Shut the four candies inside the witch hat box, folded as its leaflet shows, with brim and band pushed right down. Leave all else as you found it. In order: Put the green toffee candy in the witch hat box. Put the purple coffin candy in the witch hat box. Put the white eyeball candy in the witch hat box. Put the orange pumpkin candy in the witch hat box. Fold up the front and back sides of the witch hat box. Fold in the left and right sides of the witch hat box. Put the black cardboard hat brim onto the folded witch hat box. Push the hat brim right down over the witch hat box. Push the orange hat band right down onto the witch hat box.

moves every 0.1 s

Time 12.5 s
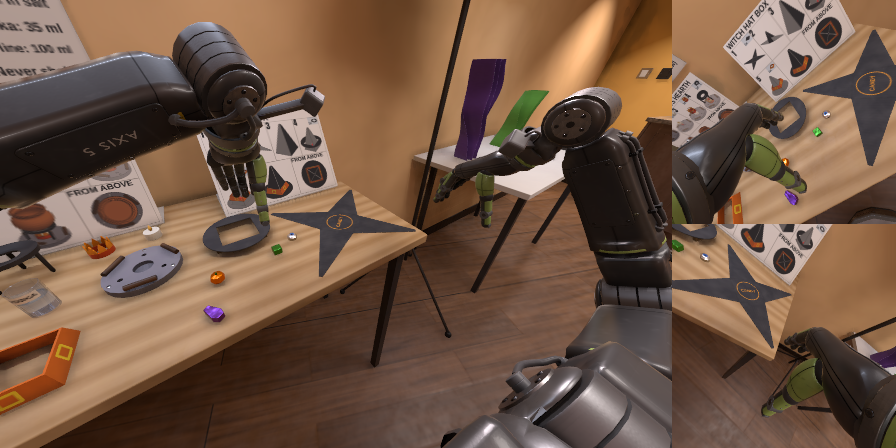C535 R567565355499600500452500588096t515488623i521606624m504606625r487607622l472604602e612573298 L463552340500600500547500412096t515512623i521394624m504394625r487393622l472396602e417523270 E472535

R499499499 L499499499
R499497499 L499497499
R500493499e500495500 L500494499e502494501
R500487499e500490500 L500488498e501488501
R499483499e499486500 L499483498e501483501
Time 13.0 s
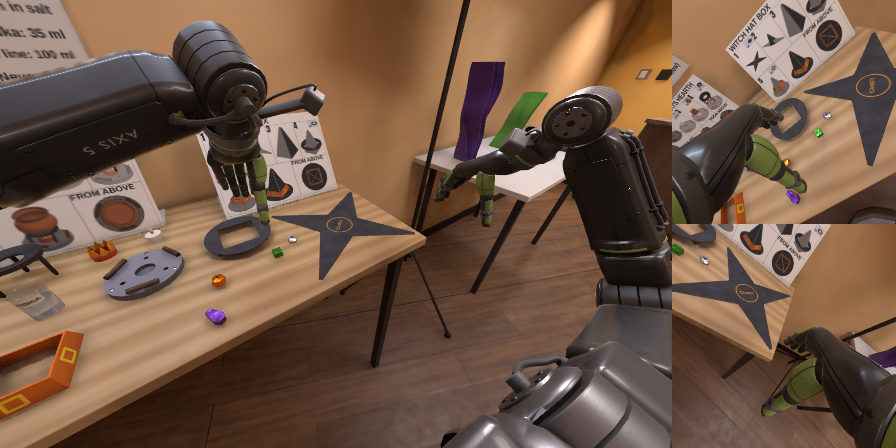C535 R567565355499600500452500588096t515488623i521606624m504606625r487607622l472604602e612573298 L463551340500600500547500412096t515512623i521394624m504394625r487393622l472396602e417524270 E472535

R499479499e500481500 L499479499e501480501
R499474499e500476500 L499474499e503477500
R500472499e501475500 L500473499e503477500
R500474498e500477500 L500475499e503478500
R499478498e500481500 L500479499e502479501
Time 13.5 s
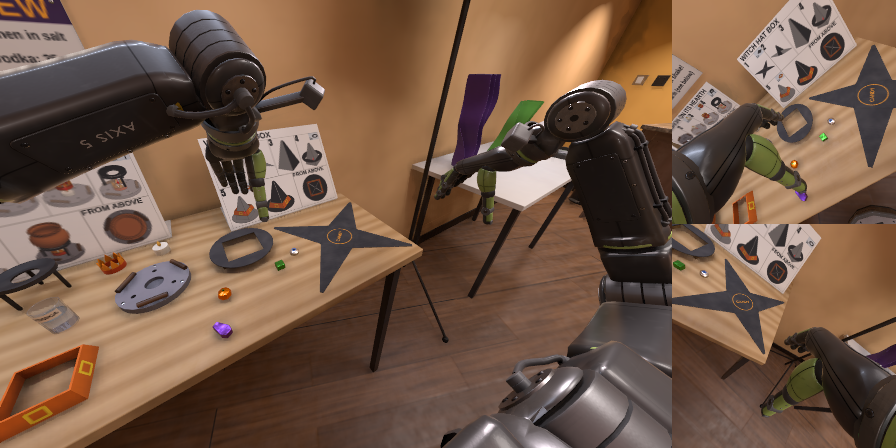C535 R567563355499600500452500588096t515488623i521606624m504606625r487607622l472604602e612572298 L463550340500600500547500412096t515512623i521394624m504394625r487393622l472396602e418524269 E472535

R499478499e500481500 L499479498e501479500
R499478499e500481500 L499479498e501480500
R499480498e500483500 L499480498e501481501
R500480498e500482500 L500479498e502480501
R500479499e500482500 L500479499e502480501
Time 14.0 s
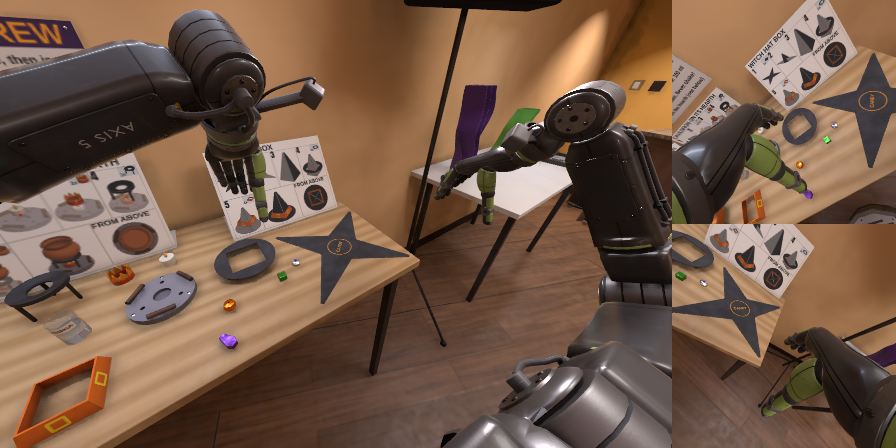C535 R567563355499600500452500588096t515488623i521606624m504606625r487607622l472604602e612571298 L463550340500600500547500412096t515512623i521394624m504394625r487393622l472396602e418523269 E472535

R499479499e500481500 L500479499e502480501
R499478498e500481500 L499479498e501480501
R500478498e500481500 L499479498e501479501
R500478498e500481500 L499478498e501479501
R499478499e500480500 L500478498e502479501
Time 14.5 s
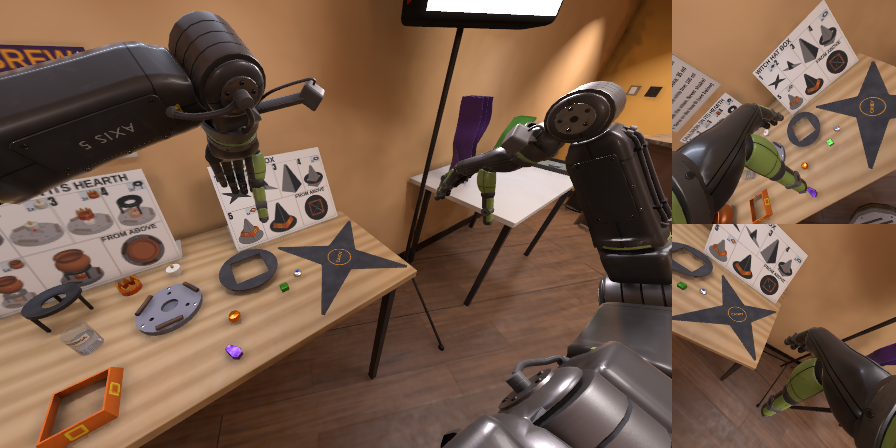C535 R567563355499600500452500588096t515488623i521606624m504606625r487607622l472604602e612572298 L463550339500600500547500412096t515512623i521394624m504394625r487393622l472396602e418524269 E472535

R499478499e500480500 L500478498e502479501
R500478498e500480500 L500478499e502479501
R500479498e499482500 L499479499e501479501
R499482498e499485500 L499483498e500481501
R499488498e499490500 L499489498e500487501
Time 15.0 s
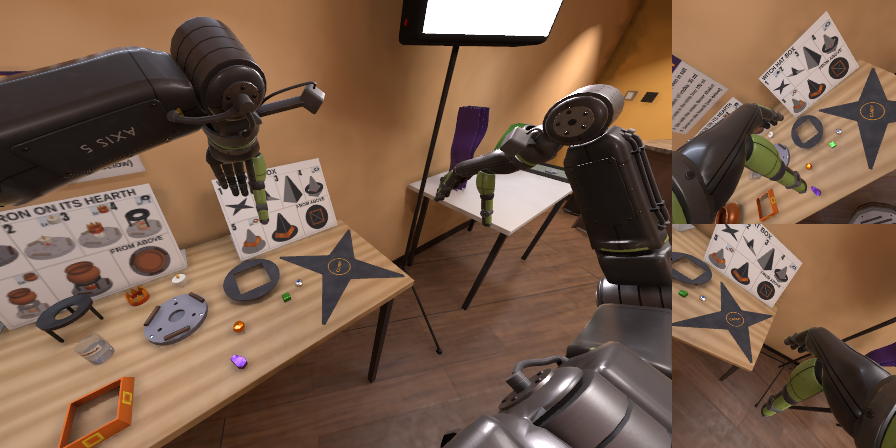C535 R567564355499600500452500588096t515488623i521606624m504606625r487607622l472604602e612573298 L463551339500600500547500412096t515512623i521394624m504394625r487393622l472396602e418524269 E472535

R499494498 L499494498e501494501
L500497498
hold
L500498498
hold
hold
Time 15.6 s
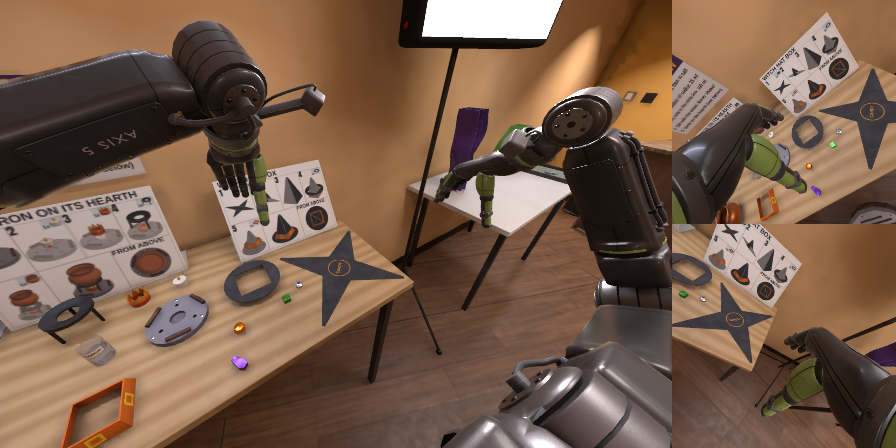C535 R567565355499600500452500588096t515488623i521606624m504606625r487607622l472604602e612573298 L463551339500600500547500412096t515512623i521394624m504394625r487393622l472396602e417523269 E472535

R500498499 E512503
E538510
E568518
E587523
E584522
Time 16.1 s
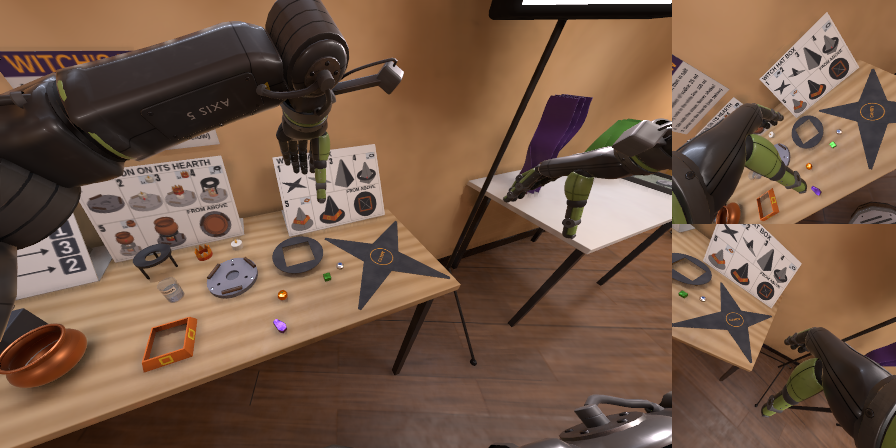C539 R600563332499600500479500598096t515488623i521606624m504606625r487607622l472604602e627571265 L496550346500600500521500402096t515512623i521394624m504394625r487393622l472396602e432522291 E488539

E560516
hold
hold
hold
hold
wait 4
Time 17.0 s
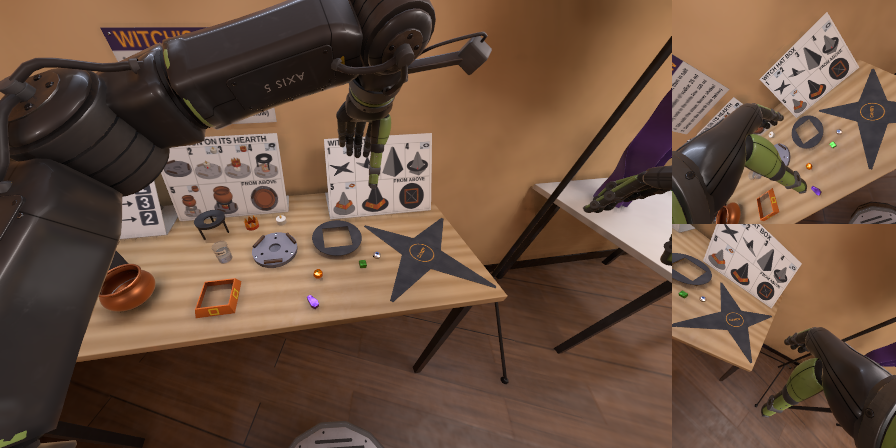C542 R615562315499600500494500600096t515488623i521606624m504606625r487607622l472604602e631570245 L514549345500600500505500400096t515512623i521394624m504394625r487393622l472396602e443521301 E497541

Ri501500500m501500500r500484501l500495502
Ri502500500r500456492l502471507
Rm502500500r502438465l506442491
Ri502500500r503451448l507441464
Rr503477457l505466455
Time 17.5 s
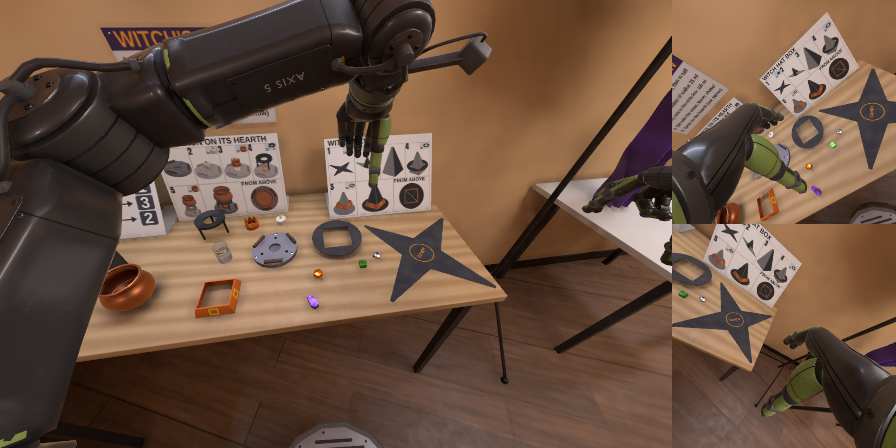C542 R615562315499600500494500600096t515488623i523605624m506606625r489543590l477547595e631570245 L514549345500600500505500400096t515512623i521394624m504394625r487393622l472396602e443521301 E497541

Rr501496479l501493468
Rl500501486
Rt500503501i500496501m500496500r500501496l500500494
R498497499t500512501i500485501m500488500
R498496499m500488500
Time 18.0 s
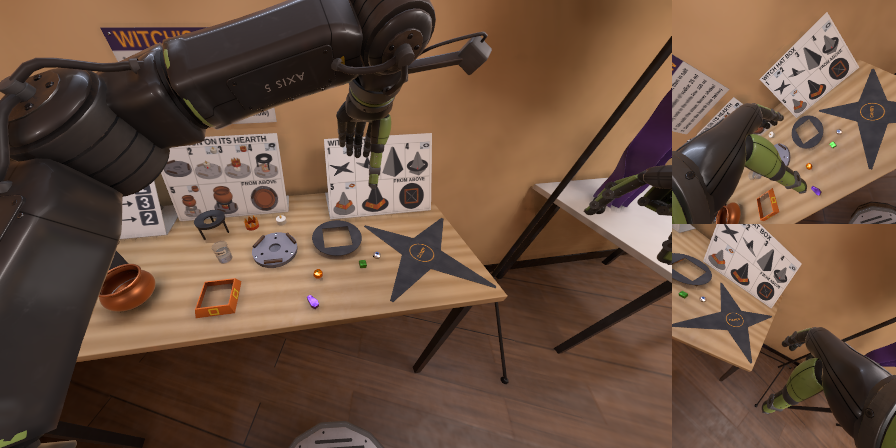C542 R615562315500600500494500600094t515492624i524599626m506602625r490540567l478539560e632570245 L514549345500600500505500400096t515512623i521394624m504394625r487393622l472396602e443521301 E497541

Rt500513500i500489500m500488500
Rt500511500i500489500m500488500
R499498498t500513500i500488500m500488500
Rt500514500i500489500m500488500
Rt500504500i500500499m500499500r500500499
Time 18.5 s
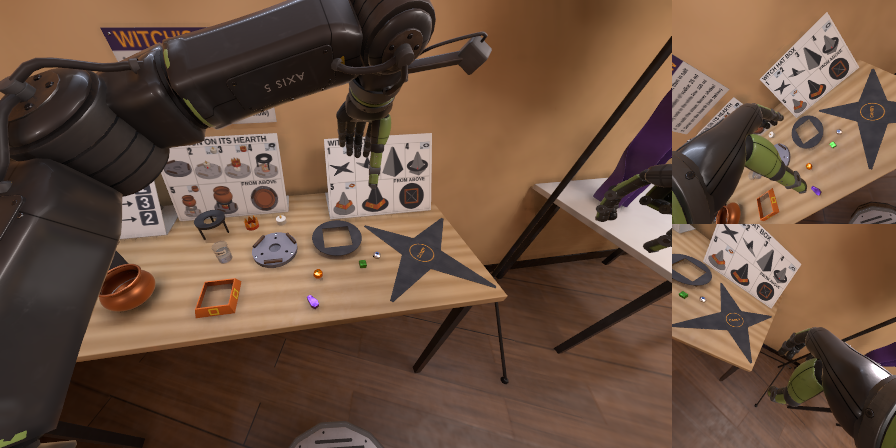C542 R615561315500600500494500600051t515514624i524578626m506581625r490540567l478539560e632569245 L514549345500600500505500400096t515512623i521394624m504394625r487393622l472396602e443521301 E497541

Rt501515498i499494499m500493498r500500498l501500499
Rt500503500i500498500m500496500r500500499l501500500
R498497498t501513498i499491499m500491498r500500499l500500499
Rt499496501i500500501m500499501r500500501l500500501
R498498498
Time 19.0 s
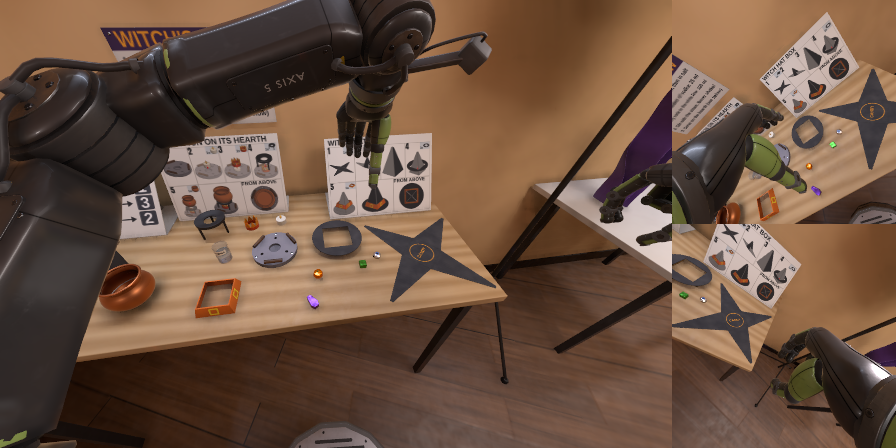C542 R615561315499600500494500600035t516524623i523573625m506574624r490540565l479539559e632569245 L514549345500600500505500400096t515512623i521394624m504394625r487393622l472396602e443521301 E497541

hold
hold
hold
R499500500
R498502502500501501500
R498506504499502502500
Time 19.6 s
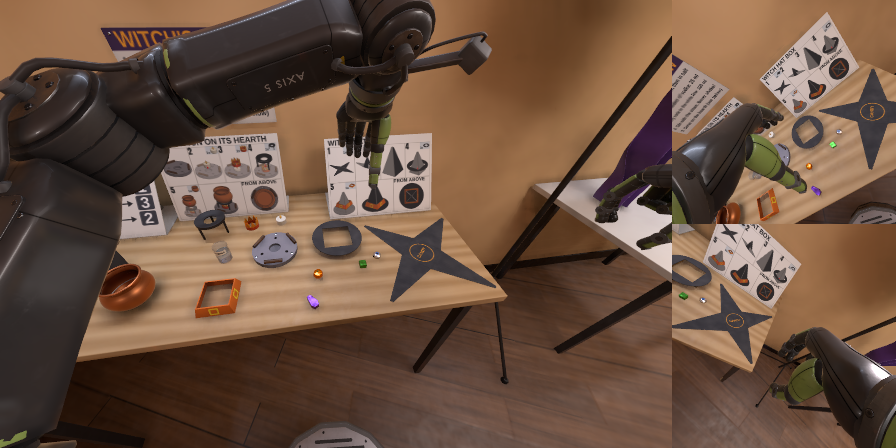C542 R615562316498600500495500600044t515517625i523576626m506576625r490540566l479539560e632569245 L514549345500600500505500400096t515512623i521394624m504394625r487393622l472396602e443521301 E497541

R497509506499502503500e498507504
R496512509499503504500e497511506
R495515512499503504500e497510506
R493519514498503505500e496512508
R491522516498504505500e495514510
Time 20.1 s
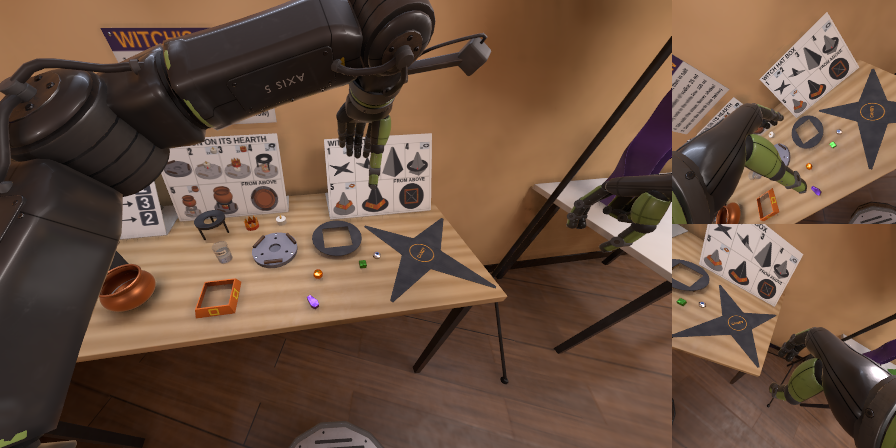C542 R612571323490599497500503600044t515517625i523576626m506576625r490540566l479539560e630574247 L514549345500600500505500400096t515512623i521394624m504394625r487393622l472396602e443521301 E497541

R488524519498504505500e494514512
R485526521497504506500e493515513
R481528522497504506500e492515515
R477530524497503505500e491516516
R473530525498503505500e489516519
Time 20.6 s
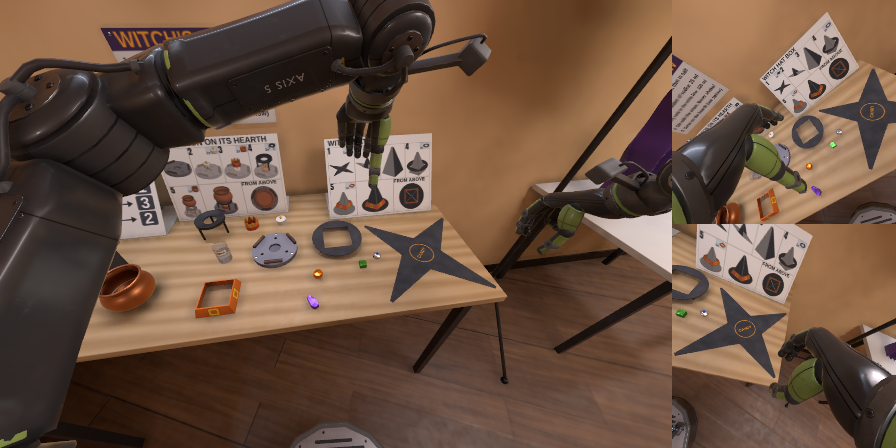C542 R601587335480598491506510599044t515517625i523576626m506576625r490540566l479539560e626582255 L514549345500600500505500400096t515512623i521394624m504394625r487393622l472396602e443521301 E497541

R468530526498502504500e488515520
R463530525497501503500e487513522
R460529525498501503500e486511523
R456528524499500502500e486509523
R453526522499499500500e485507524
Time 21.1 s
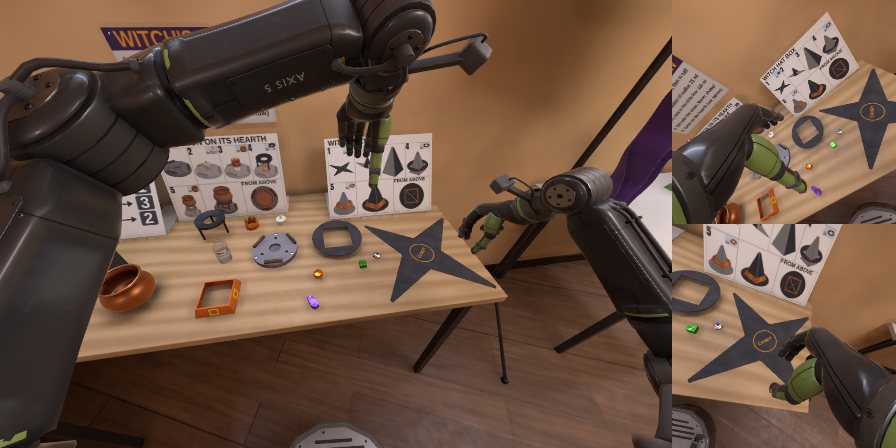C542 R580603349475596487506515599044t515517625i523576626m506576625r490540566l479539560e619588267 L515549345500600500505500400096t515512623i521394624m504394625r487393622l472396602e443521301 E497541

R451524520e483505525
R450522518501498499500e482503525
R450520516501496498500e483501525
R450518513502496497500e482499525
R452516511503496496500e482497524
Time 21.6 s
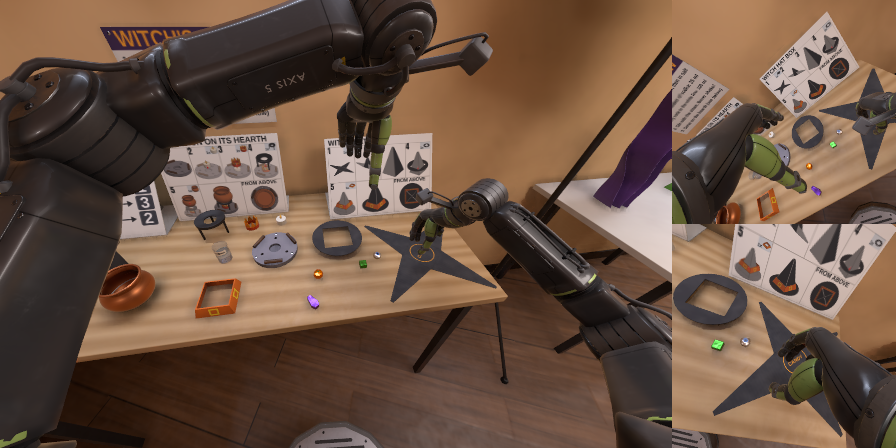C542 R555614357480597486501514599044t515517625i523576626m506576625r490540566l479539560e610589281 L515549345500600500505500400096t515512623i521394624m504394625r487393622l472396602e443521301 E497541

R455514508503496496500e483494522
R458514506504495496500e483494521
R461512505504495495500e484493519
R465510503504495495500e484491519
R469508502505496495500e486491516
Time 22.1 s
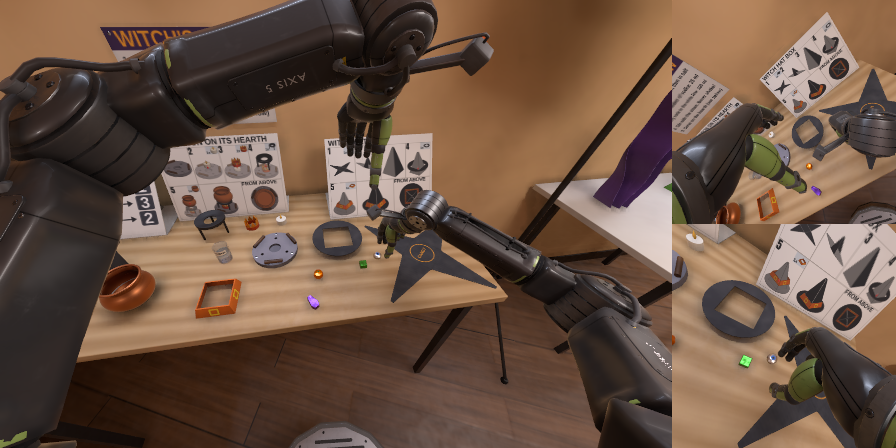C542 R533622361491599492492507599044t515517625i523576626m506576625r490540566l479539560e601585293 L515549345500600500505500400096t515512623i521394624m504394625r487393622l472396602e444521301 E497541

R474508501505496495500e487492514
R478506501504496496500e488492512
R481505500503496497500e489494510
R485504500503497497500e491495508
R488503499503498497500e493495507
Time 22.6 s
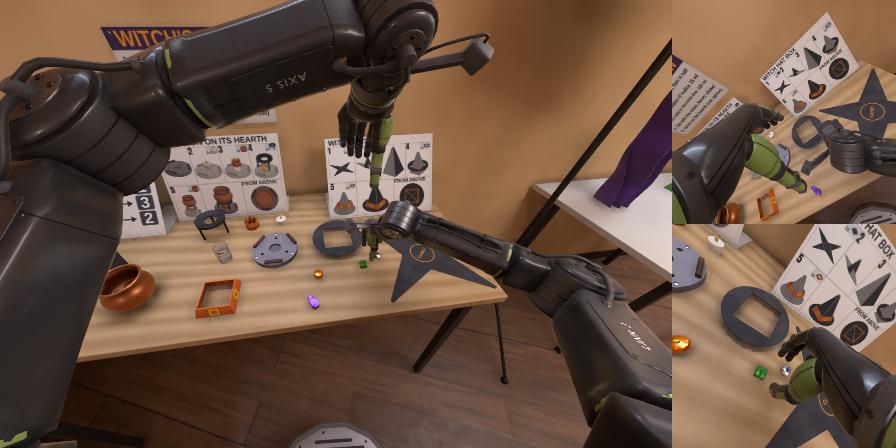C542 R523626362498600498486501599044t515517625i523576626m506576625r490540566l479539560e595581299 L515549345500600500505500400096t515512623i521394624m504394625r487393622l472396602e444521301 E497541

R491501499502498498500e495495505
R494501499e496498503
Re497499502
hold
R499498499501500500500
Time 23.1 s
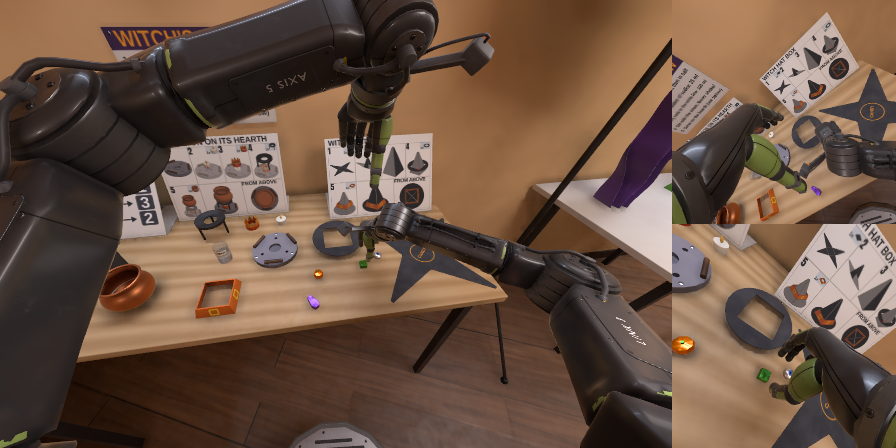C542 R521627363500600499485500599044t515517625i523576626m506576625r490540566l479539560e593580300 L515549345500600500505500400096t515512623i521394624m504394625r487393622l472396602e444521301 E497541

hold
hold
R500507499
R500519500500500499500t500502500i500497500m500499500
R499527500t500504499i500497499l500500499
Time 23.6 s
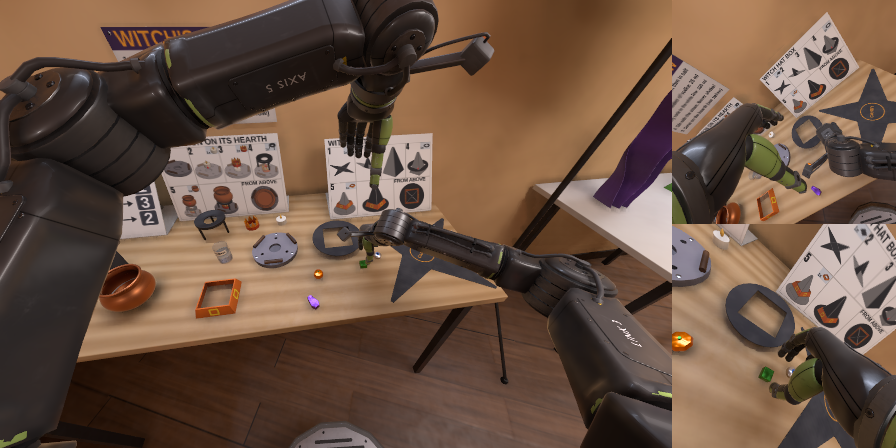C542 R521633363500600500484500599042t515518625i523575626m506576625r490540566l479539560e593582300 L515549345500600500505500400096t515512623i521394624m504394625r487393622l472396602e444521301 E497541

R499528500t501508499i500495499m500496499r500500497l500500498
R500525499t500503500i500498500m500499500r500500499l500500499
R500521498t500505500i500497500m500497500r500500498l500500499
R499513499t500498500i500501500m500499500r500500502l500500501
R499507498t500498500
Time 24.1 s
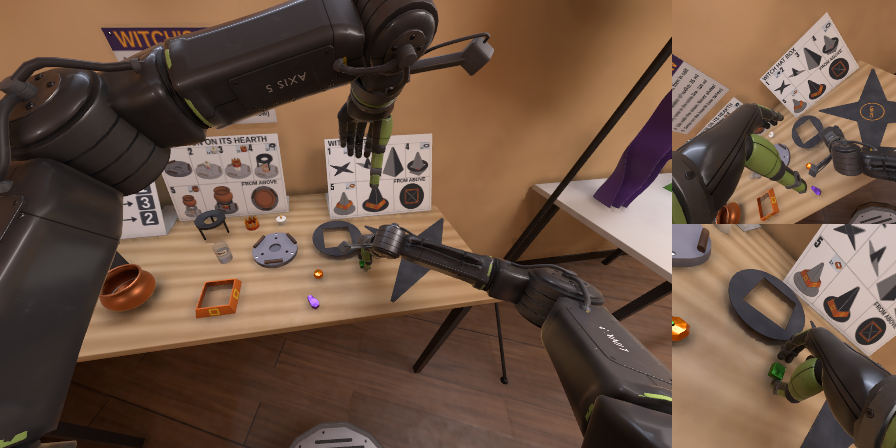C542 R521642364500600501484499599034t515523624i523570625m506573625r490540565l479539559e591587299 L515549345500600500505500400096t515512623i521394624m504394625r487393622l472396602e444521301 E497541

Rt500498500i501503500
Rt500497501i501504501m501500501
hold
R498505496i501504501
R496501493t500499501i501502501m500500501
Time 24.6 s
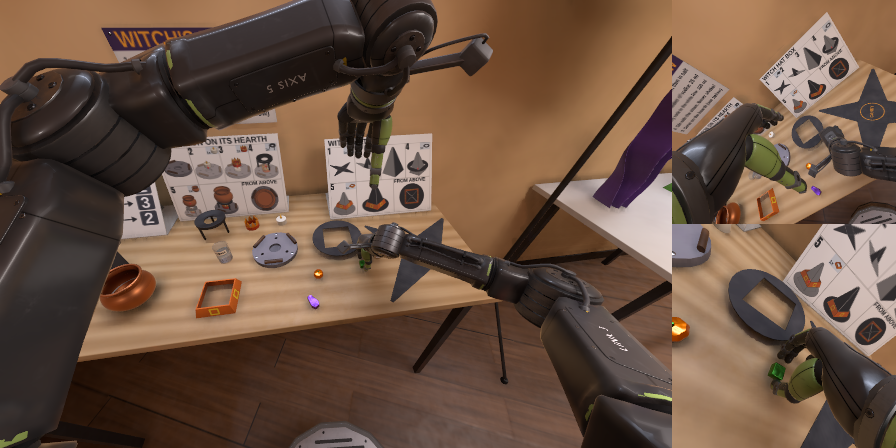C542 R521642364500600501485499599035t515522624i524572625m507572625r490540566l478539559e591587299 L515549345500600500505500400096t515512623i521394624m504394625r487393622l472396602e444521301 E497541

R496499493t500504500i500496500m500496500
Rm500495500
Rt500506500i500493500m500495500
Rt500505500i500495500m500495500
Rt500504500i500495500m500495500
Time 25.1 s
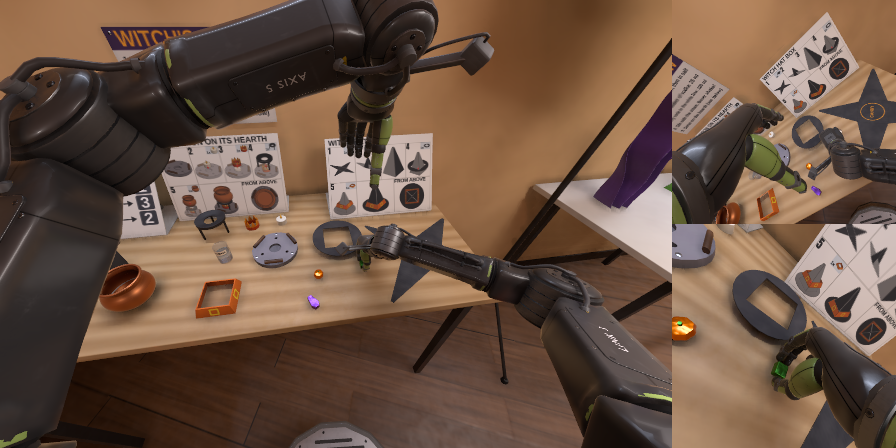C542 R520641362500600500484500599023t515528625i524567626m506566625r490540566l478539559e591587298 L515549345500600500505500400096t515512623i521394624m504394625r487393622l472396602e444521301 E497541

R499500498t500505500i500493500m500495500
Rt500504500i500494500m500495500
Rt500499500i500493500m500500499
Rt500504499i499497499m500498499r500500499
Rt501509497i499496498m500497498r500500497l501501498
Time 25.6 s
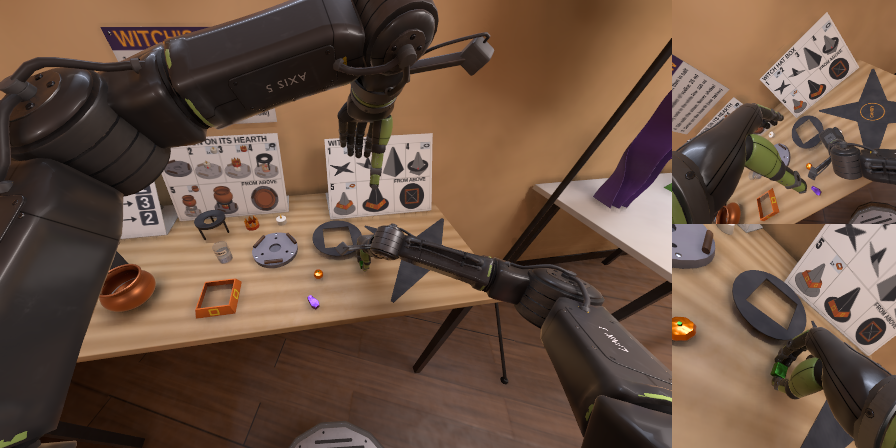C542 R520641362500600500484500599019t515528625i524562626m507563625r490540566l478539559e591587298 L515549345500600500505500400096t515512623i521394624m504394625r487393622l472396602e444521301 E497541

Rt501512497m500496499
Ri499495498m499495498r500500497l501501497
Rt501509498m499495499r500500497
Rl500500498
Rr500500497l500500498
hold
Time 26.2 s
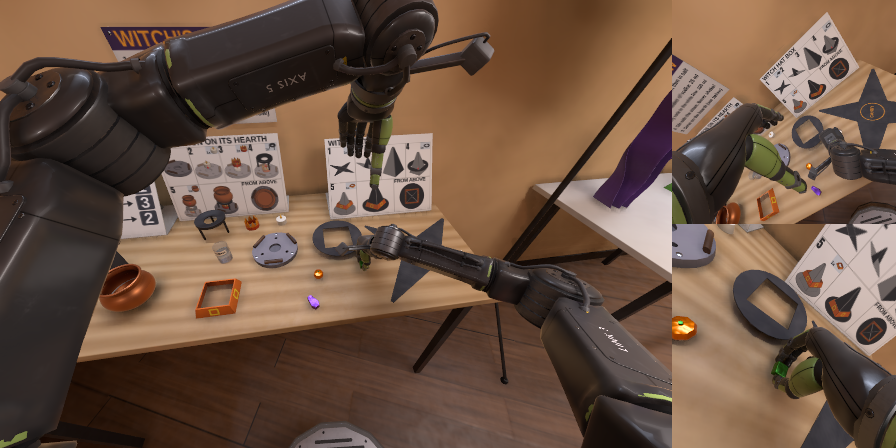C542 R520642362500600500484500599017t515530624i524562625m506562625r491540561l479540555e591587298 L515549345500600500505500400096t515512623i521394624m504394625r487393622l472396602e444521301 E497541

Rr500500497l500500498
hold
Rr499501497l500501498 Li501500500r500511501l500502501
Li502500500m501500500r500542494l502524507
Lm502500500r502564467l506554496
Rr500501499l500501498 Li502500500r503552448l507562468
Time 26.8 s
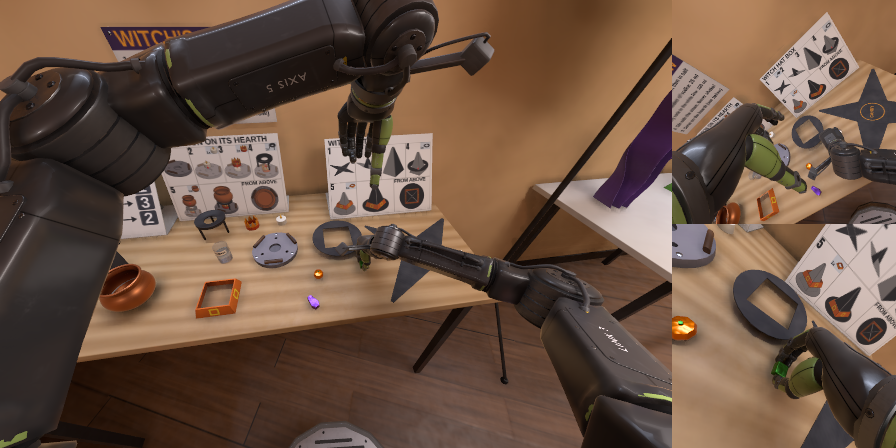C542 R520642362500600500484500599017t515530624i524562625m506562625r490541557l478541552e591587298 L515549345500600500505500400096t515512623i523395624m505394625r488449604l476436606e444521301 E497541

Lr502525456l504539454
Ll502512462
Rr500502499 Lr500500495
Lt500499500i500501500m500501500r500499495l501499494
R499491499e500493503 L499498499t500488501i500515501m500512500
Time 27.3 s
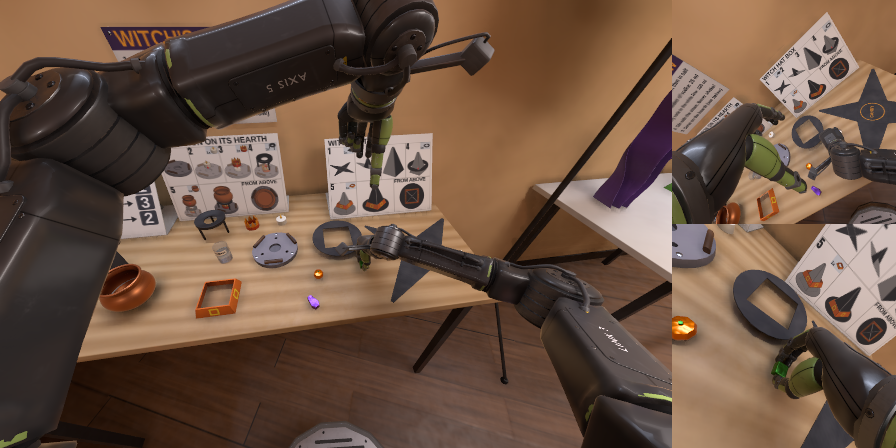C542 R520641362500600500484500599017t515530624i524562625m506562625r490543556l478542550e591587298 L515549345500600500505500400096t515511623i524396625m506394625r490460568l479461560e444521301 E497541

R499478499 L499497499l500500499
R506469502500499500500 L499497498t500486501i500513500m500512500
R516469504500497500500 Lt500487500i500511500m500512500
R529476509500494500500 L499498498t500487500i500512500m500512500
R540487512500492500500 Lt500487500i500511500m500512500
